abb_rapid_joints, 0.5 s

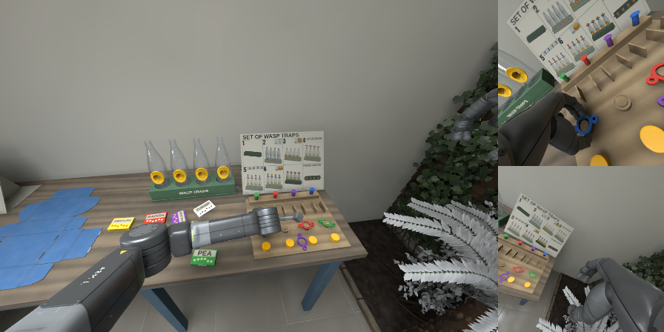R joints 126 79 -79 102 89 -100 26, 378 -441 481, 0 0 -100, 100 -8 0, 52, tips 15 13 124, 24 80 125, 7 80 125, -10 40 66, -21 39 59. L joints 60 6 -85 81 23 -83 85, 494 -55 31, -1 0 -100, -99 -13 1, 34, tips 15 -22 124, 24 -72 125, 6 -72 125, -10 -41 66, -21 -39 59. Torso joints 357. Base. Head 0 36. Camera 82 -3 645, 81 0 -59, 0 -100 0
T_ROB_R: MoveAbsJ [126.1,79.3,-79.4,101.9,89.0,-100.4,26.2], vmax, fine, tool0;
T_ROB_R: g_MoveTo 51.8;
T_ROB_R: Set_thumb [15.4,13.3,124.3];
T_ROB_R: Set_index [24.2,80.2,125.2];
T_ROB_R: Set_middle [6.7,80.1,125.2];
T_ROB_R: Set_ring [-9.8,40.4,66.2];
T_ROB_R: Set_little [-21.0,39.4,59.3];
T_ROB_L: MoveAbsJ [59.6,5.7,-84.7,81.5,22.8,-83.3,85.4], vmax, fine, tool0;
T_ROB_L: g_MoveTo 34.4;
T_ROB_L: Set_thumb [15.1,-22.4,124.5];
T_ROB_L: Set_index [23.8,-71.9,125.3];
T_ROB_L: Set_middle [6.0,-71.7,125.1];
T_ROB_L: Set_ring [-9.8,-40.6,65.7];
T_ROB_L: Set_little [-21.4,-39.2,59.2];
Set_torso [357.2];
Set_base [0.0,0.0,0.0];
Set_head [0.1,35.9];

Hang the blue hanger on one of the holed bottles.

T_ROB_R: g_MoveTo 51.7;
T_ROB_R: Set_thumb [15.5,13.4,124.3];
T_ROB_R: Set_index [24.2,80.3,125.2];
T_ROB_R: Set_ring [-9.8,40.4,66.3];
T_ROB_R: Set_little [-21.4,39.4,58.6];
T_ROB_L: g_MoveTo 17.7;
T_ROB_L: Set_thumb [16.1,-34.1,122.1];
T_ROB_L: Set_index [23.4,-64.8,124.1];
T_ROB_L: Set_middle [6.0,-66.4,123.9];
T_ROB_L: Set_ring [-9.7,-40.5,59.7];
T_ROB_L: Set_little [-19.9,-39.3,54.4];
Set_base [0.2,0.0,0.0];
Set_head [0.2,36.0];
